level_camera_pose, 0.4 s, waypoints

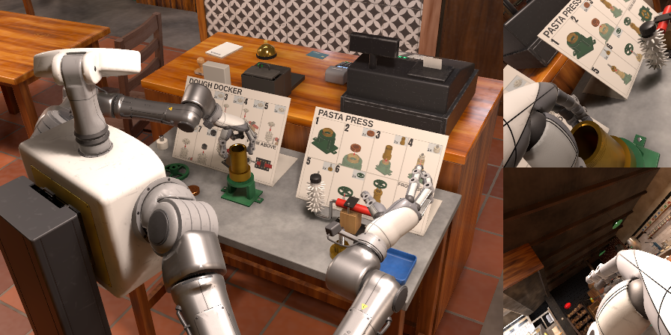R 242 726 982, 9 -2 100, 90 -43 -9, 104, tips 9 -10 133, 25 112 135, 7 113 135, -11 113 131. L -108 1003 1566, -1 100 -1, -93 -2 -36, 62, tips 12 -12 134, 25 -91 135, 6 -90 136, -11 -43 71. Base. Camera 1174, -4 56 83, 100 6 0
R560682496509498600590457491104t500500500i500500500m500500500r500500500 L473751641499600499407498464062t500500500i500500500m500500500r500500500 B500500500

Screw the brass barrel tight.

R561682496509498600590457491104 L474751642500600500471500404054t501495500i500506500m500506500r500500499
